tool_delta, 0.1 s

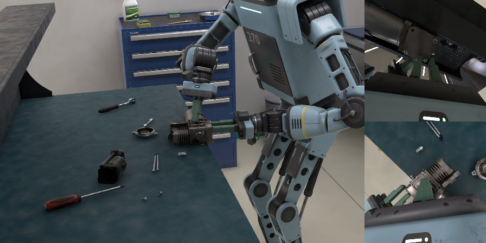R 12 607 1688, -20 90 -38, -90 -2 43, 0. L 80 635 1671, -100 0 -9, 9 20 -98, 18. Base. Camera 697, -2 34 94, 100 5 0

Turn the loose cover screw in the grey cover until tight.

R495500510500498500500 L501502500500502556482 B500500500
